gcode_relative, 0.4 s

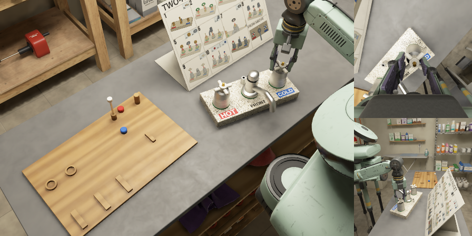R 478 -393 118, 0 0 -100, -94 -34 0, 38. Base. Camera 172 435 943, 40 -44 -80, -75 -66 -1

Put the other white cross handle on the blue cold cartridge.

G91 G1 X0.0 Y0.0 Z0.0 A-0.1 B-0.1 C0.0 S52.8
